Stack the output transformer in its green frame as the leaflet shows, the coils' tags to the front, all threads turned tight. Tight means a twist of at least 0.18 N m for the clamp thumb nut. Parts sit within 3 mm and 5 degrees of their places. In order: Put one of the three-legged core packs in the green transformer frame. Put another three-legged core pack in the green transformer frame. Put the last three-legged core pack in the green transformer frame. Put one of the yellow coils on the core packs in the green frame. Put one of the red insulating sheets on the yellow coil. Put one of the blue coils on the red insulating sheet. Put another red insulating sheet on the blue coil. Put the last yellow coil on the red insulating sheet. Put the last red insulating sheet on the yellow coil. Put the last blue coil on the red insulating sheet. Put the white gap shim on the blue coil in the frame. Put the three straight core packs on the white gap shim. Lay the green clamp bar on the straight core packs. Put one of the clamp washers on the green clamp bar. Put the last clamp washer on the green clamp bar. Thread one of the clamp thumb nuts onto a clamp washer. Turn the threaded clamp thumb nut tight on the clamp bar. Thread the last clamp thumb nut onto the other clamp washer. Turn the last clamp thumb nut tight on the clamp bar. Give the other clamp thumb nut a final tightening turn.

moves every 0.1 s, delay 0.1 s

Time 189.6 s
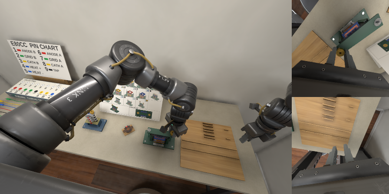C548 R608639309500600500598500522022e644545269 L531657326500600500480500598025e481553331

L501500500500568500500e499503500
L501500500500568500500e501500500
Re501502499 L501500500500568500500e500500500
L501500500500568500500
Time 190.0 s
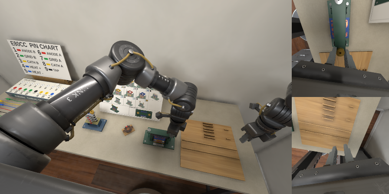C548 R608638309500600500598500522022e644544268 L532657326500600500564500577025e481553331

L501500500500568500500
L501500499499568500500
L500500499500554500500
L500500499500531500500
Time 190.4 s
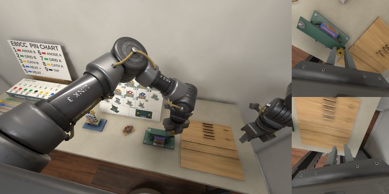C548 R608639310500600500598500522022e644545268 L532658327500600500600500499025e484548329

hold
hold
hold
L500500499500500500510
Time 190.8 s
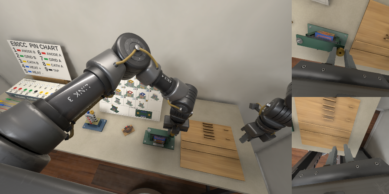C548 R608639309500600500598500522022e644545268 L532658326500600500598500482025e485548329

L500500499500500500507
hold
hold
L500500501500486500500
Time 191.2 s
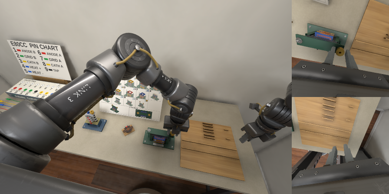C548 R608639309500600500598500522022e644545268 L532658326500600500598500482032e485548329

L500500501500462500500
L500500501500443500500
L499500500500434500500
L499500500500432500500
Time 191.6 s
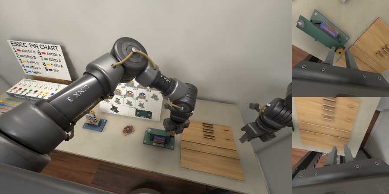C548 R608639309500600500598500522022e644545268 L532658326500600500590500543032e482553331

L499500500500432500500
L500500500500432500500
L500500500500432500500
L500500500500432500500
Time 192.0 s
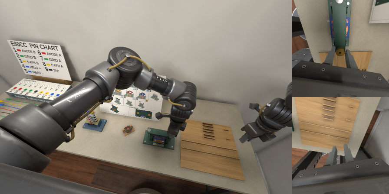C548 R608639309500600500598500522022e644545268 L532658326500600500523500597032e478560332

L500500500500432500500
L499500500500433500500e495510501
L500500499501433500500e498505500
L500500500501432500500e500499500
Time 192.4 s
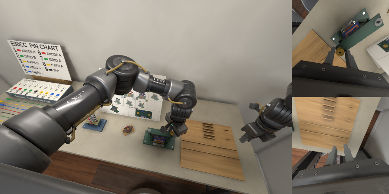C548 R608639309500600500598500522022e644545268 L532657327500600500438500579032e476565332

L500500499500432500500e501498500
L500500500500432500500e499499500
L500500500500432500500e502501499
L500500500500432500500e501503499
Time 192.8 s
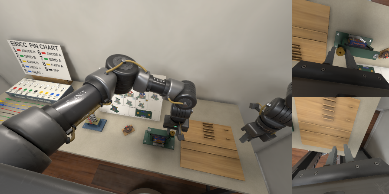C548 R608639309500600500598500522022e644545268 L532657327500600500400500501032e476565333

L500499500500432500500e499499500
L500500499500432500500e500497500
L500499500500432500500e500500500
L500500499500432500500e501500499
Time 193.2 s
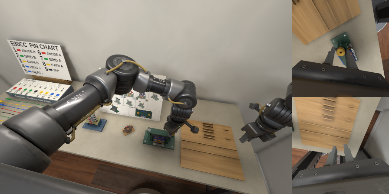C548 R608639309500600500598500522022e644545268 L532657326500600500437500423032e477565332

L499500500500432500500e499502500
L499500500500432500500e500500500
L500500500500432500500e500499500
L500500500500432500500e499502500
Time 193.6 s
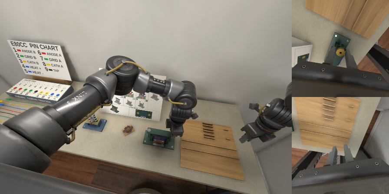C548 R608640309500600500598500522022e644545268 L532658326500600500522500402032e477565332

L500500500500432500500
L499500500500445500478e497507500
L500500500500470500500
L500500500500490500500
